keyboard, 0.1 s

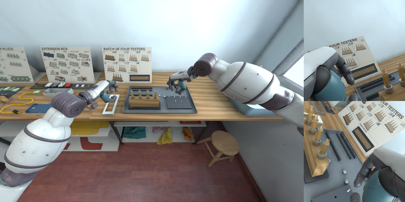R 151 431 519, -1 100 0, -64 -1 77, 4, tips 24 41 133, 27 76 135, 9 54 93. L -218 411 471, 40 80 45, -7 52 -85, 10, tips 24 -36 133, 26 -80 135, 9 -54 92. Base. Head 0 45. Camera 546, 0 71 71, 100 0 0

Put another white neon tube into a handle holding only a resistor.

R> d7 f14 w1
